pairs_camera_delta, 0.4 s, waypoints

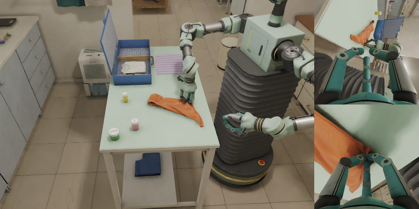R 185 -24 1533, 1 75 66, 99 -9 9, 2, tips 0 -9 148, 8 5 148, -7 5 148. L 343 72 1236, -71 -12 70, -57 -48 -66, 16, tips 0 16 147, 14 -8 147, -13 -8 146. Base. Camera 1855, -1 -75 -66

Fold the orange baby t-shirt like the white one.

R: position x=+0 y=-11 z=-15 grip=-2 thumb thumb_x=+0 thumb_y=+11 thumb_z=-5 index index_x=-13 index_y=-9 index_z=-8 middle middle_x=+11 middle_y=-7 middle_z=-7 | L: position x=-1 y=+0 z=+1 grip=-1 index index_x=+0 index_y=+0 index_z=+0 middle middle_x=+0 middle_y=+0 middle_z=+0 | base forward=+0 left=+0 turn_left=+0.0
